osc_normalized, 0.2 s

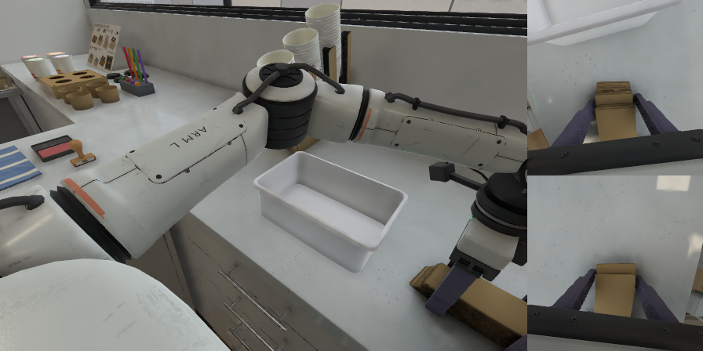R 511 -91 13, 0 0 -100, -100 2 0, 79. L 513 7 12, 0 0 -100, 100 -3 0, 80. Base. Head 45 36. Camera 132 62 413, 57 57 -58, 71 -71 0

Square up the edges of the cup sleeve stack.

[0.000, 0.000, -0.002, 0.002, 0.003, 0.000, -0.26, 0.000, 0.000, 0.000, 0.000, 0.000, 0.000, -0.25, 0.000, 0.000, 0.000, 0.000, 0.000]
